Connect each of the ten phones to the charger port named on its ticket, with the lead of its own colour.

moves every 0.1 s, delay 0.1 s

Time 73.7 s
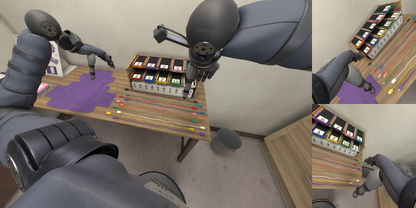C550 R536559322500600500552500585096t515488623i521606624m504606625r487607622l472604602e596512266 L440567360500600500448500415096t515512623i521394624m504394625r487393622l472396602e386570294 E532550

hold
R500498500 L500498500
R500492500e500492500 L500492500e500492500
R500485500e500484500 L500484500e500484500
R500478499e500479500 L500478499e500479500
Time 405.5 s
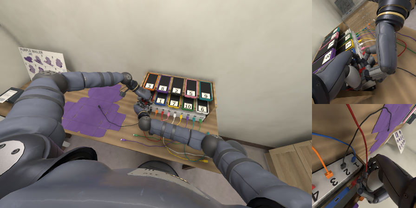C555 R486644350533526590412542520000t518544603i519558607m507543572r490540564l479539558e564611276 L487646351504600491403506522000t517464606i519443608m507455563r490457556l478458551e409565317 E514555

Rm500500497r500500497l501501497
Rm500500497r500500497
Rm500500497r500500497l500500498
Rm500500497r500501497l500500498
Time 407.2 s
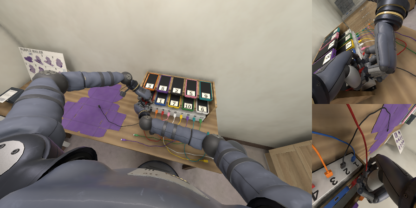C555 R486643351532527591411542519000t518546603i519558607m506545563r490543556l478541551e565611276 L487645351504600492403506522000t517464605i518443608m507455563r490457556l478458551e409565318 E514555

hold
R507500505
R506500502
R505500499
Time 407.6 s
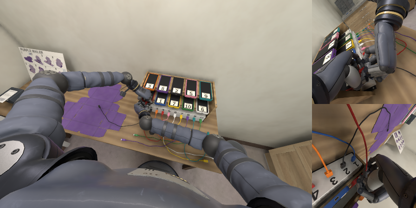C555 R486643351532527591411542519000t518546603i519559607m506545563r490543556l478541551e566611276 L487645351504600492403506522000t517464605i518443608m507455563r490457556l478458551e409565318 E514555

R504500498i504480487
R503500498t503515489i504479486
R503500498i505478485
Rt503516488
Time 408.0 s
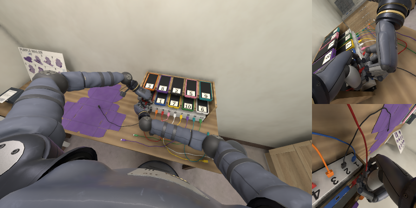C555 R486643349533527591412542520000t518546604i518559609m506545563r490543556l478541551e565612275 L487646351504600491403506522000t518464605i518443608m507455563r490457556l478458551e409565317 E514555

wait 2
R501500500
R499500502i505477484
R499500503
R500499505
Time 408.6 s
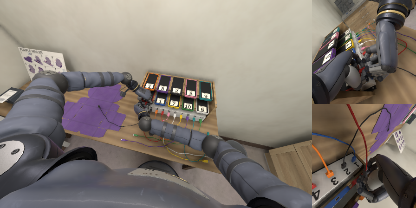C555 R486644350533527590412542520000t518546604i518558609m506545563r490543556l478541551e564612275 L487646351504600491403505522000t518464605i518443608m507455563r490457556l478458551e409565317 E514555

R502499506
R504499507
R505499509
R506499510
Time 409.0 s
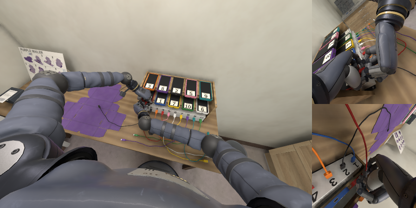C555 R486644351533527591411542519000t518546604i519558608m506545563r490543556l478541551e564611276 L487646351504600492403505522000t517464606i518443608m507455563r490457556l478458551e409565318 E514555

R507500511i504479486
R508500512
hold
R509499511t502515490
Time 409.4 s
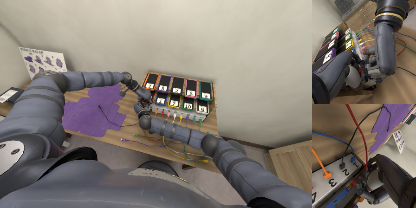C555 R486644352532527591411542519000t519547603i519557607m506545563r490543556l478541551e564611277 L487646352504600492403505522000t516464606i518443608m507455563r490457556l478458551e409565318 E514555

hold
Lt505482491i505522482
hold
hold
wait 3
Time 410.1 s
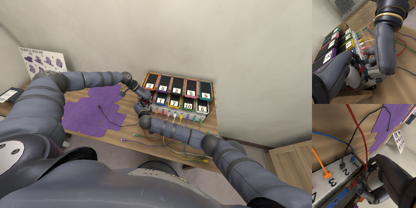C555 R486644352532527591411542519000t519547603i519557607m506545563r490543556l478541551e565611277 L487646352504600492402505521000t516464606i519443608m507455563r490457556l478458551e409565318 E514555

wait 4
R510500512
R510500513 L501503502
R511501514
R512501515 L501503501
hold
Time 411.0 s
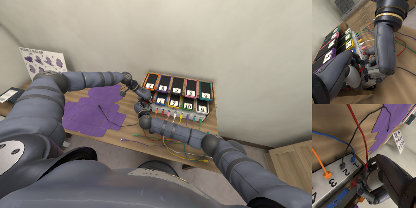C555 R486644352532527591411542519000t519547602i519557607m506545563r490543556l478541551e565611277 L487646352504600492402505521000t516464605i519443608m507455563r490457556l478458551e410566318 E514555

Ri504480488
Rt502515491
R511500515 Lt506483492
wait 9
R509499510t502513492i504481489
R507499505t500499502i501493496m500499504r500498502l501499502 L500502501
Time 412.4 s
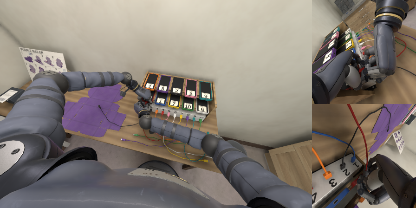C555 R486644352532527591411542518000t519547602i519557607m506545563r490543556l478541551e565611277 L487646352504600492402505521000t516464606i519443608m507455563r490457556l478458551e410566318 E514555

R504498500t498481504i499511500m500499508r500499504l501498505 L500501500
R502498497t497472504i497519500m500501508r500499506l501498508 L500500500
R500499496t497472503i497520500m500500506r500499504
R499499497t498478501i498514501m500499504
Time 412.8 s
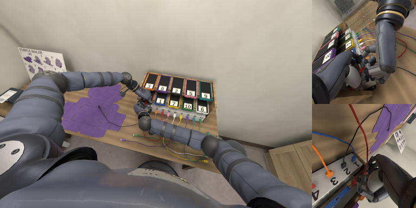C555 R486644350533527590412542520017t516526606i517572607m507545571r490541562l479539557e564612275 L486646351503600491402505521000t518465606i519444608m507455563r490457556l478458551e408565317 E514555

R498499498t499486499i499503500r500500502 L499499500
Rt501497499i500499500r500500502l500500501
Ri500498500r500500502
Rt501502498r500500502
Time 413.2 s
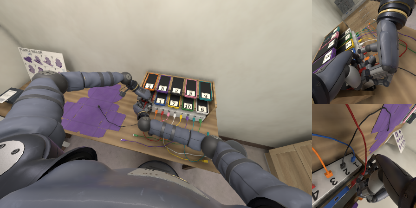C555 R485643349534527590412542521034t515512608i516578607m507543574r490541564l479539559e564612275 L486646351503600491402505521000t518465606i519444608m507455563r490457556l478458551e408565317 E514555

Rt501502498
Rt500502499r500499501 Lt503486494i504517487
R500500500 Lt501495498i501507496
Rt500501500 L500500501t500501500i500499500
Lt500502500i500498500
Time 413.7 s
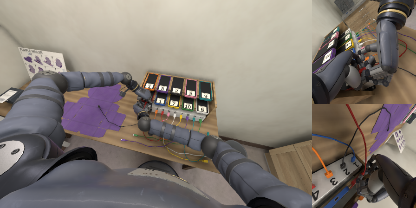C555 R485643349534527590412542521030t516516607i516578607m507543574r490540566l479539560e564612275 L486646351503600491402505521001t518465606i519443608m507455563r490457556l478458551e408565317 E514555

Lt500503500i500497500
L500499500t500504500i500496500
Lt499507500i499491499m500501505r500500503l501502502
Lt499504500i499493499m500501506r500501504l500501503
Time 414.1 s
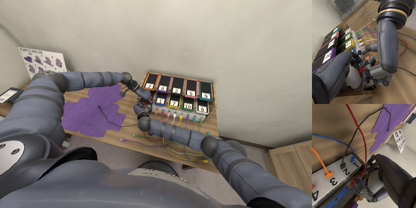C555 R486643349534527590412542521029t516517607i516578607m507543574r490540566l479539560e564612275 L486646351503600492402505521006t518469606i519440608m507455563r490457556l478458551e409565317 E514555

Lm500500506r500502507l500502506
Lm500500506r500501504
R500500499 Lm500500505r500500503l500500502
R500500496 Li500501500r500500502l501500502
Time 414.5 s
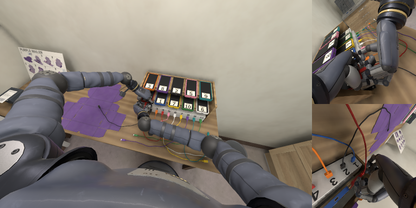C555 R486643349534527590412542521029t516517607i516578607m507543574r490540566l479539560e564612275 L486646351503600492402505521013t517473606i518433608m507456570r490459563l478461557e408565317 E514555

R499499493 Lm500500502r500501503
R498497489e502500499 Lr500500502
R498496486 Lr500500501l500500501
R499497486 L500497499r500500501
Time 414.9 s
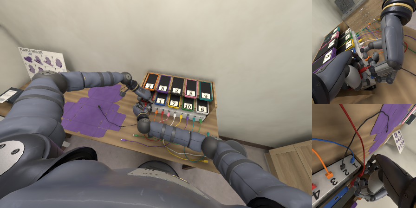C555 R485643346534527590412542520029t516517607i516578607m507543574r490540566l479539560e564612274 L486646351503600492402505521013t517473606i518434607m507456574r490459565l479461559e408565317 E514555

R499498487 L500494499
L499491499
L498489499
R500499500 L494484499
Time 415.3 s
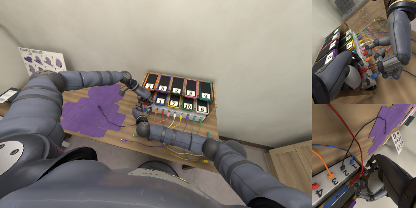C555 R485642342534527590412542520029t516517607i516578607m507543574r490540566l479539560e565614273 L486643351503600492402505521013t517473606i518434607m507456574r490460566l478461559e408564317 E514555

L489480499
L488482499
L490486499
R500500500 L495492500
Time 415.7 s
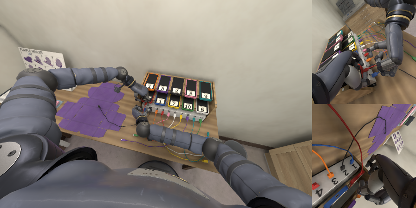C555 R485642342534527590412542521029t516517607i516578607m507543574r490540566l479539560e565614273 L482636350504600492402505521013t517473606i518434607m507456574r490460566l478461559e403561315 E514555

L499497500
hold
hold
R503496492t501505499i501496500 L502500498504500501500t500496500i500504500
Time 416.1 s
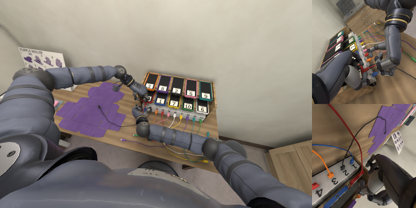C555 R485642342534527590412542521029t516517607i516578607m507543574r490540566l479539560e565614273 L481635350503600492402505521013t517473606i518434607m507456574r490460566l478461559e402560314 E514555

R508492483t502512499i502488500 L504500495508500501500t500497499i500502499r500500499
R515488474499503501500i501488500 L506499493512500502500t501491496i501508496m500500498r500500498l501500498e494490497
R520487469497506503500t500501499i500499499 L508498491514500502500t500499500i500502500m499500500r499500500l501500500e494488497
R523489471495511505500t500506498i501495497m500500498r500501498l500500498 L510498490516500502500t501494498i501508498m500500498r500500499l500500499e494487497
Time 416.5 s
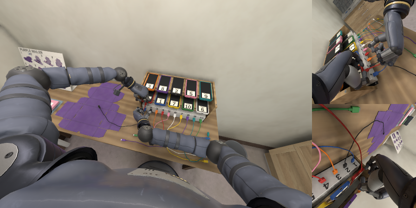C555 R488639335535527590412542522014t517526606i517568608m507543574r490540566l479539560e569615270 L482635349502600502402501521006t517468605i518438606m507456574r490460565l479461559e400558313 E514555

R525493476493515506500t499499500i500497500m500500501r500501500l501500500 L510499490518500502500t500502502i500498502m500500501r500500501l500500501
R525495480492516507500t500501501r500500501l500500501 L510498490518501502500t500497499i500503499m500501500r500500499
R525496483492516507500t500500501i500499501m500500501l500500501 L510498489518502502500t499503502i499496502m500500502r500500501
R526497484493517508500t501510497i501491496m500500498r500500498l500500498 L510499489518502502500
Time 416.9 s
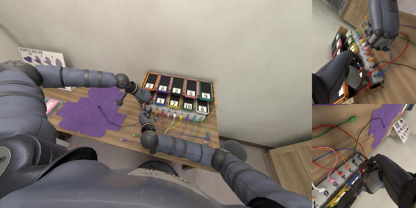C555 R500635323549541577414536536011t517528606i518565607m507543574r490540566l479539560e572619263 L487634346498596529403491521001t518465605i518441606m506457573r490460565l479461559e399552312 E514555

R527498485493517508500t500502499i500498499m500501500r499500500l500500499 L510499489519503502500
R527498487493516508500t500498501i499503502m500500501r500500501l500500501e507505486 L510499489519503502500
R527499488494516509500i499505503r500500501l500500501e508504487 L510498490519503502500t500501500
R527499489494516510500 L510499491519503502500
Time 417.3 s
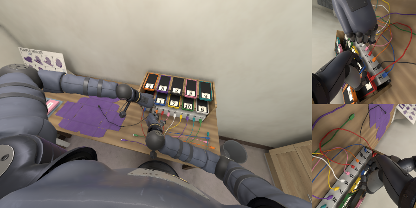C555 R512635317559555559420530552008t517530606i518563607m507543574r490540566l479539560e574622257 L491633342497584554404482522005t517468606i518438608m506456575r490460566l479461559e398555311 E514555

R528500490494516510500 L510499491519504502500
R529499491495515510500 L511498490518504502500
R529500490495515510500 L511498490518505502500
R529500490496516510500 L510499490518505502500
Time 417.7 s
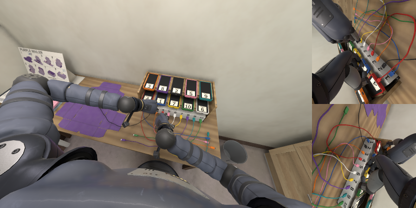C555 R524635312561568540430524567010t517529606i518564608m507543574r490540566l478539560e579624250 L496632338498567574406474521006t517468606i518438608m506456575r490460566l479461559e399564311 E514555

R529500490496516511500 L510499490518506502500e510518501
R529500490497515511500 L510499490518506503500e511517502
R530500490497515511500 L510499490518506503500e511517502
R530500490498515512500 L509500490516506502500
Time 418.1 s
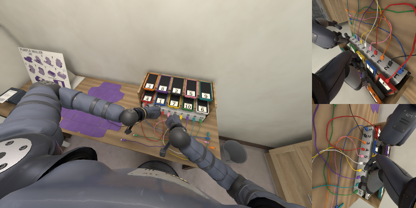C555 R536636307556580522443517580010t517529606i518564608m507543574r490540566l478539560e584625241 L500631335503546589409464521006t517468606i518438608m506456575r490460566l479461559e403572311 E514555

R530500489498515512500 L508499492513505501500
R530499489499514512500 L505499494510504501500
R530499489500514512500 L504500495508504501500
R531500489500515512500 L502500497505502501500
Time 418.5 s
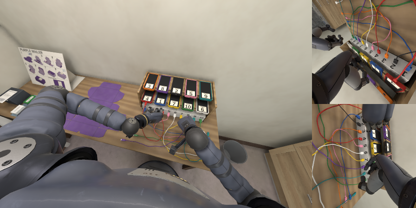C555 R547636303545589510457511590010t517529606i518564608m507543574r490540566l478539560e591624230 L503629332508531595411460520006t517468606i518438608m506456575r490460566l479461559e406577311 E514555

R531501488500515512500 L501500499
R531503486501514513500
R529506483502514513500e522484457
R527511479503513512500
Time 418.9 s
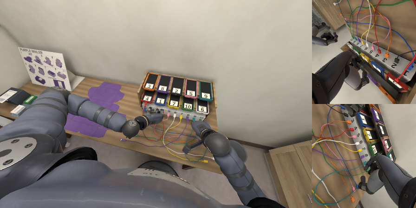C555 R561637296527596502478504597010t517529606i518564608m507543574r490540566l478539560e598621216 L504629331509526596412458520006t517468606i518438608m506456575r490460566l479461559e407579311 E514555

R524515475503512511500
R519518473503510509500
R513520473502508506500
R508522473502506504500
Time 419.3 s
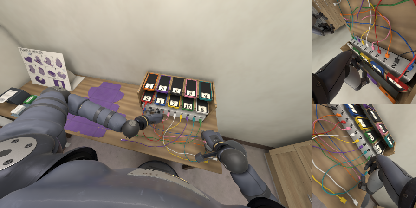C555 R569643288513599503493498600010t517529606i518564608m507543574r490540566l478539560e606611194 L504629331509526596412458520006t517468606i518438608m506456575r490460566l479461559e407579311 E514555

R506523474502505504500
R505523474502504504500
R505523473501504504500
R505523473501504504500
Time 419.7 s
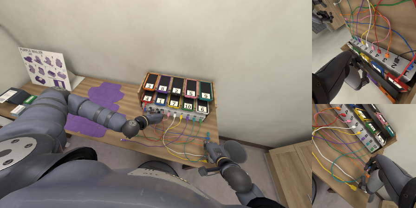C555 R572653276507600505501495600010t517529606i518564608m507543574r490540566l478539560e605601178 L504629331509526596412458520006t517468606i518438608m506456575r490460566l479461559e407579311 E514555

R505522475502504503500
R504518479502504503500
R502514483501503502500
R502508491
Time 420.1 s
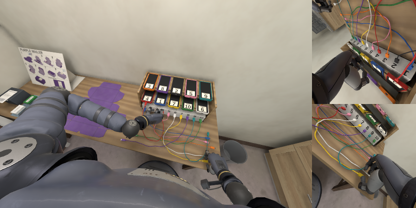C555 R574662265501600507508493599010t517529606i518564608m507543574r490540566l478539560e600594166 L504629331509526596412458520006t517468606i518438608m506456575r490460566l479461559e407579311 E514555

R501503497
R500500500500500500500
R500500500
R500501501t500501500
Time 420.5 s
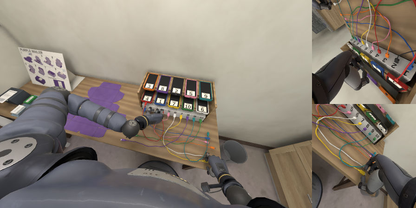C555 R575664264501600507508493599010t517529606i518564608m507543574r490540566l478539560e598592164 L504629331509526596412458520006t517468606i518438608m506456575r490460566l479461559e407579311 E514555

R501504505500501500500t501504499i501496499m500500499
R501507509t500502500i500499500m499500500
R501511511500501501500t501504498i501496498m500500499r500500499l500500499
R501514509t500500501i500501500m500501500r500500501l501500500
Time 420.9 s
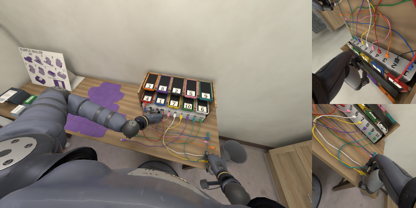C555 R575666266501600507509493599006t518531606i518562608m506543574r490540566l478539559e598595166 L504629331509526596412458520006t517468606i518438608m506456575r490460566l479461559e407579311 E514555

R501513505t500499501r500500501
R500510501m500500501
R500508500
R500507500
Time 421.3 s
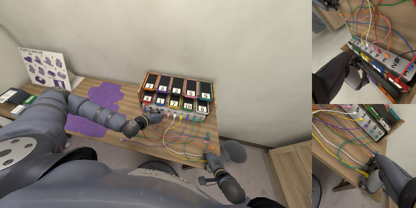C555 R575671268500600507510493599007t518531607i518563607m506544574r490540566l479539560e597598168 L504629331509527596412458520006t517468606i518438608m506456575r490460566l479461559e407579311 E514555

hold
Ri499500501
hold
hold
Rt500504501i500496501
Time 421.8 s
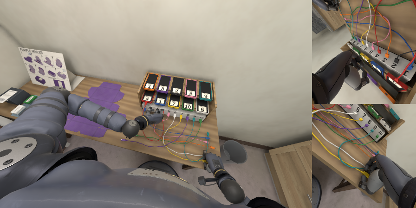C555 R575671268500600508509492599007t517531606i518563607m506543575r490540566l479539560e597599168 L504629331509526596412458520006t517468606i518438608m506456575r490460566l479461559e407579311 E514555

hold
Rt500504500i500496500
Ri500501500
Rt500498500i500499500
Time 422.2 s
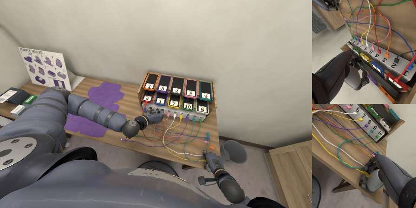C555 R575671269500600508509492599002t517535606i518561608m506543574r490540566l479539560e597599168 L504630331509527596412458520006t517468606i518438608m506456575r490460566l479461559e407579311 E514555

Rt500499499i500497499m500500499r500500498l500500499
Rt501501499i501496499m500500497r500500497l500500497
Rr500500497
Rm500500497r500500497l501500497
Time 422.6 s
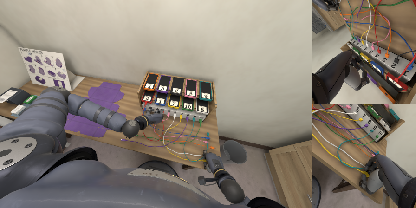C555 R575671269500600508509492599002t518535605i518560607m506543572r490540564l479539558e596599168 L504629331509527596412458520006t517468606i518438608m506456575r490460566l479461559e407579311 E514555

Rm500500497r500500497
Rm500500497r500500497l500500498
Ri500496499m500500497r500500497l500500498
R500501498m500500497l500501498
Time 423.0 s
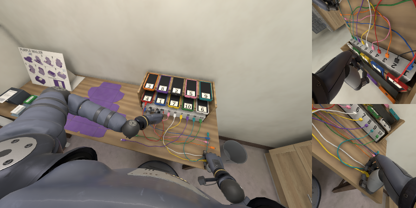C555 R575671269500600508509492599001t518535605i519560607m507543569r490540561l479539555e596599168 L504629331509526596412458520006t517468606i518438608m506456575r490460566l479461559e407579311 E514555

R500498498m500500497r500501498
R500494498t500502499l500501499
R500490499m500501498l500501499
R500489500r499501499
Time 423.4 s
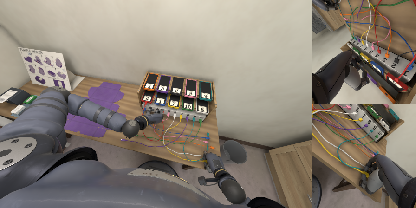C555 R575670268500600507510493599001t518535606i518558607m507544565r490541558l479540553e597598168 L504629331509526596412458520006t517468606i518438608m506456575r490460566l479461559e407579311 E514555

R500490500 L500500500
R500492500t500503499r500501499
hold
hold
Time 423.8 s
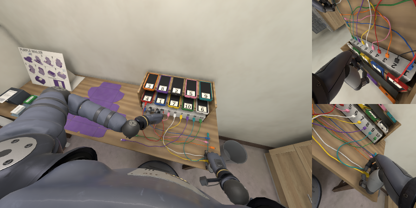C555 R575666268500600507510493599002t518535606i518558607m507545564r490542558l479541552e598597167 L504629331509526596412458520006t517468606i518438608m506456575r490460566l479461559e407579311 E514555

hold
R500500503500498500500
R500500507500494500500
R501499511500490500500
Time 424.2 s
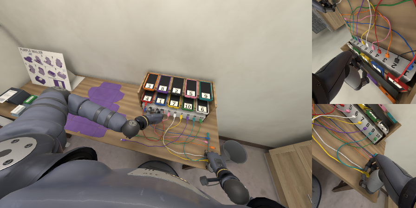C555 R575666269500600507507493599002t518535606i518558607m507545564r490542557l479541552e599597168 L504629331509526596412458520006t517468606i518438608m506456575r490460566l479461559e407579311 E514555

R502499514500486500500
R502499516500485500500
R501499516500485500500
R500502513500487500500
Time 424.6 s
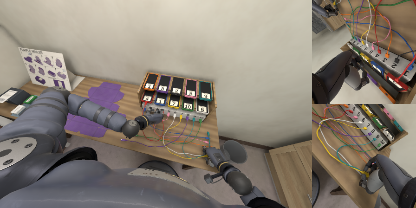C555 R575666275499600507488493599002t518535606i518558607m507545564r490542557l479541552e612595178 L504629331509527596412458520006t517468606i518438608m506456575r490460566l479461559e407579311 E514555

R501506509500490500500
R500508505500494501500
R500509502
R500510500
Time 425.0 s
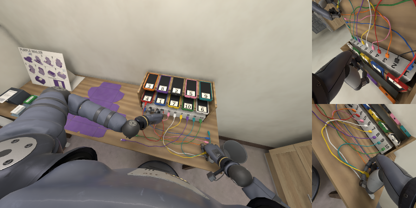C555 R576668278498600507476493597002t518535606i518558607m507545564r490542557l479541552e620593186 L504629331509527596412458520006t517468606i518438608m506456575r490460566l479461559e407579311 E514555

R500509500500500500500
R500506500
hold
hold
